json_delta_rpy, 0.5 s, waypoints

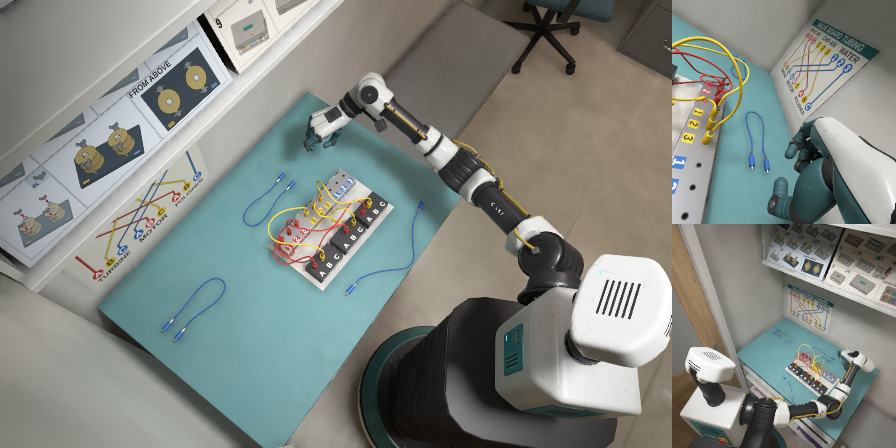R 549 -517 128, 23 17 -96, 77 57 29, 13, tips 17 27 106, 17 68 108, 6 43 74, -10 40 66, -22 39 59. Base. Camera 448 212 1272, 1 -41 -91, -99 -15 5

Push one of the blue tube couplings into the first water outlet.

{"arm": {"position": {"x": 45.0, "y": 0.9, "z": -40.4}, "rotation": {"roll": 12.5, "pitch": 15.0, "yaw": -32.0}, "thumb": {"thumb_x": 0.0, "thumb_y": -0.1, "thumb_z": 0.0}, "index": {"index_x": -0.1, "index_y": -0.4, "index_z": -0.2}, "middle": {"middle_x": 0.0, "middle_y": 0.2, "middle_z": 0.3}, "ring": {"ring_x": 0.0, "ring_y": -0.1, "ring_z": -0.7}, "little": {"little_x": 0.2, "little_y": 0.0, "little_z": 0.1}}, "base": {"forward": 0.0, "left": 0.1, "turn_left": 0.0}}
